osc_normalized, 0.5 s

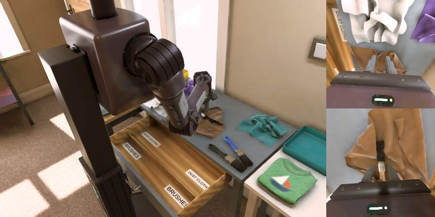R 479 18 835, 5 0 -100, -100 1 -5, 40. L 419 149 887, 10 -18 -98, 99 0 10, 28. Base. Camera -241 -683 1613, 45 67 -59, 78 -61 -10

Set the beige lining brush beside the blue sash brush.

[-0.003, 0.003, -0.106, 0.010, 0.066, 0.002, 0.35, 0.000, 0.000, 0.000, 0.000, 0.000, 0.000, 0.49, 0.000, 0.000, 0.000]
